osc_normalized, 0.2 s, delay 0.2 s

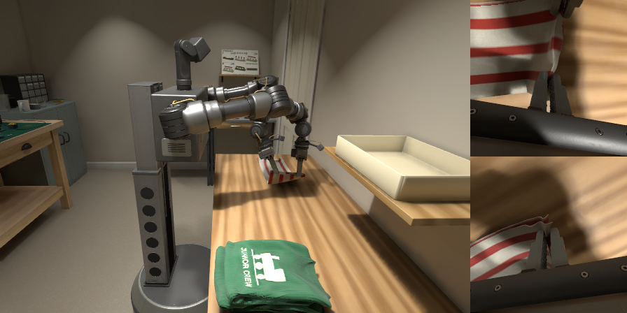R 579 -29 83, -3 -17 -98, -18 -97 17, 8. L 473 -11 87, 42 -23 -88, -18 -97 17, 6. Base. Camera 278 -1145 566, 0 94 -34, 100 1 2

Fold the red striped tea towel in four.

[0.000, 0.000, 0.000, 0.000, 0.000, 0.000, 0.85, 0.000, 0.000, 0.000, 0.000, 0.000, 0.000, 0.87, 0.006, 0.000, 0.017]
